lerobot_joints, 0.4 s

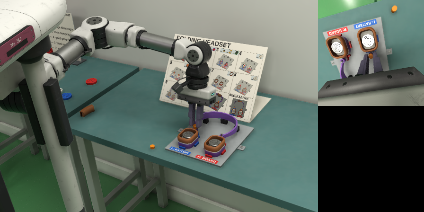R joints 8 97 96 99 73 84 -86, 482 -420 792, -18 6 -98, 33 95 0, 13. Torso joints 528. Base. Camera -683 -715 1546, 82 29 -49, 27 -96 -10
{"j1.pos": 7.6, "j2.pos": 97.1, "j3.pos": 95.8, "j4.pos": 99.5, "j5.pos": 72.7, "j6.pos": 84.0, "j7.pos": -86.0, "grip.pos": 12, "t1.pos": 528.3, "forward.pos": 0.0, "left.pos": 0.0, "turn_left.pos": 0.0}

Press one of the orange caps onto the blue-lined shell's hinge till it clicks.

{"j1.pos": 7.9, "j2.pos": 95.7, "j3.pos": 97.6, "j4.pos": 99.3, "j5.pos": 74.1, "j6.pos": 82.8, "j7.pos": -85.9, "grip.pos": 0, "t1.pos": 526.6, "forward.pos": 0.0, "left.pos": -0.1, "turn_left.pos": 0.0}
